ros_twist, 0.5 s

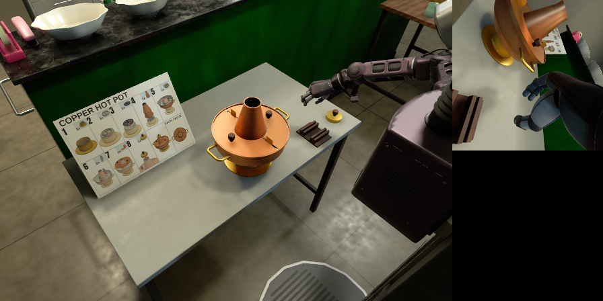R 512 -338 915, 38 -9 -92, 48 87 11, 36, tips 12 15 104, 20 64 105, 5 64 105, -8 34 55, -18 33 50. Base. Camera -7 513 1694, 51 -42 -75, -63 -78 0

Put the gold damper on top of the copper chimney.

twist: {linear: {x: -0.039, y: -0.204, z: -0.092}, angular: {x: -0.20, y: -0.02, z: -0.67}}
gripper: {position: 0.036}
thumb: {thumb_x: 0.000, thumb_y: 0.000, thumb_z: 0.000}
index: {index_x: 0.000, index_y: 0.000, index_z: 0.000}
middle: {middle_x: 0.000, middle_y: 0.000, middle_z: 0.000}
ring: {ring_x: 0.000, ring_y: 0.000, ring_z: 0.000}
little: {little_x: 0.000, little_y: 0.000, little_z: 0.000}
cmd_vel: {linear: {x: 0.000, y: 0.000}, angular: {z: 0.000}}
